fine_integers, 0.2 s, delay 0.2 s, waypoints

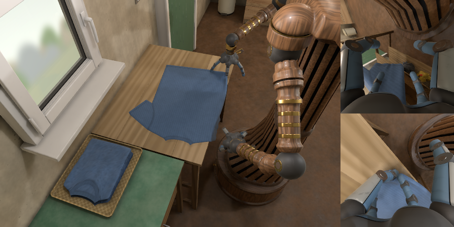R 331 -309 824, 0 0 -100, -5 100 0, 0, tips 0 -8 179, 116 0 177, 0 11 179, -116 0 177. L 200 190 711, 12 -64 -76, -72 48 -51, 128, tips 0 72 179, 74 0 179, 0 -75 179, -75 0 179. Base. Camera 214 1172 2135, 24 -59 -77, -95 -31 -6
33091,-30868,82407,848,-31388,7,0,0,-757,17946,11550,2,17704,36,1117,17925,-11605,3,17717,20000,18971,71071,11559,-25495,9991,12819,0,7241,17878,7396,-1,17867,-44,-7537,17893,-7509,0,17884,0,0,0

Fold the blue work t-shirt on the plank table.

33148,-30976,82390,844,-31441,-13,0,0,2569,15461,11574,2,17694,24,-3309,14204,-11568,3,17734,21080,20235,69469,11767,-24378,11627,11614,0,6626,17877,6616,0,17867,-44,-6744,17892,-6730,1,17884,-30,2,-2
